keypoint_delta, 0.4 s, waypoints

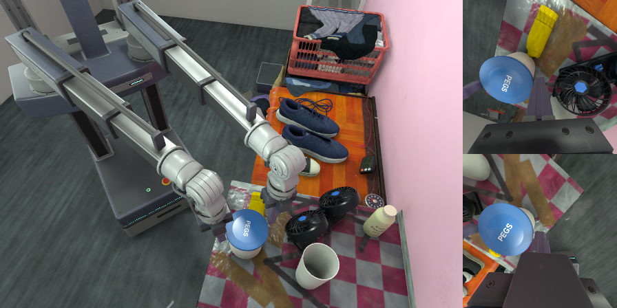R -32 731 275, 11 99 -6, -94 8 -35, 0. L 107 731 327, -5 99 -11, 94 8 33, 0. Camera 912, -1 80 61, 100 1 0

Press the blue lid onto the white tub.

R499492500504499502496500499 L501492501
